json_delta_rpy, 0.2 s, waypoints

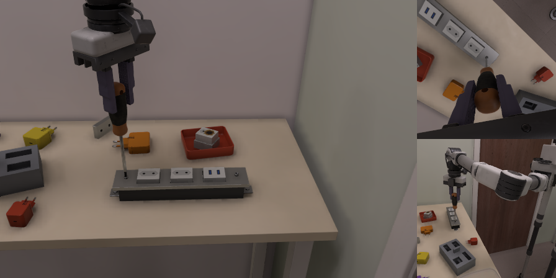R 704 22 195, 0 1 -100, -96 29 0, 28. Base. Camera 208 -280 474, 81 24 -53, 30 -95 2

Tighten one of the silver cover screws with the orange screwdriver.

{"arm": {"position": {"x": -1.5, "y": 1.9, "z": -4.0}, "rotation": {"roll": -0.2, "pitch": 0.4, "yaw": -48.8}, "grip": 0.17}, "base": {"forward": -0.2, "left": 0.0, "turn_left": 0.0}}
